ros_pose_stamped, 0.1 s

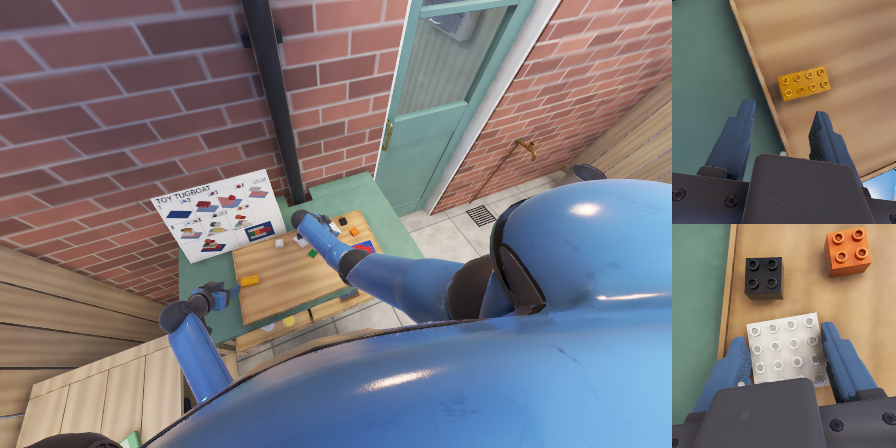R 591 -201 44, 13 -57 -81, -97 -23 0, 63. L 449 235 124, 50 -29 -82, -50 -87 0, 50. Base. Camera 96 -26 897, 50 -20 -84, -37 -93 0
right_pose: {position: {x: 0.5915, y: -0.2010, z: 0.0440}, orientation: {x: 0.746, y: -0.590, z: 0.241, w: 0.193}}
right_gripper: {position: 0.0628}
left_pose: {position: {x: 0.4495, y: 0.2347, z: 0.1241}, orientation: {x: 0.921, y: -0.248, z: 0.290, w: 0.077}}
left_gripper: {position: 0.0496}
base: {forward: 0.0000, left: 0.0000, turn_left: 0.000}

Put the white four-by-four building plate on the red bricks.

right_pose: {position: {x: 0.5881, y: -0.2017, z: 0.0647}, orientation: {x: 0.751, y: -0.583, z: 0.243, w: 0.191}}
right_gripper: {position: 0.0529}
left_pose: {position: {x: 0.4493, y: 0.2349, z: 0.1242}, orientation: {x: 0.921, y: -0.247, z: 0.290, w: 0.077}}
base: {forward: 0.0001, left: -0.0001, turn_left: 0.000}
